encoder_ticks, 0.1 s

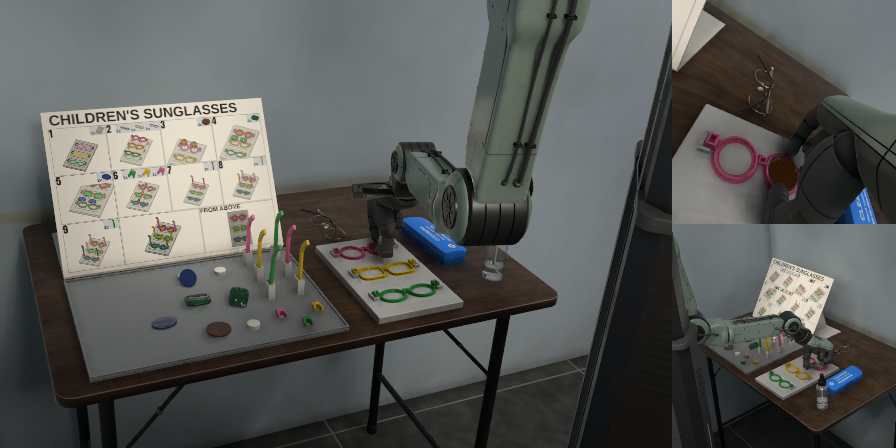R joints 61 3 82 0 -48 0, 344 -446 18, 0 0 -100, 48 -88 0, 25, tips 22 26 129, 23 85 131, 8 54 76, -13 51 68. Torso joints 725. Base. Camera 8 897 722, 27 -86 -43, -94 -33 6
2747,2081,2981,2046,1505,2051,25,22,26,129,23,85,131,8,54,76,-13,51,68,725,0,0,2048

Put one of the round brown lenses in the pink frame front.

2747,2081,2981,2046,1505,2051,32,22,23,129,22,91,131,8,54,83,-13,50,74,725,0,0,2048
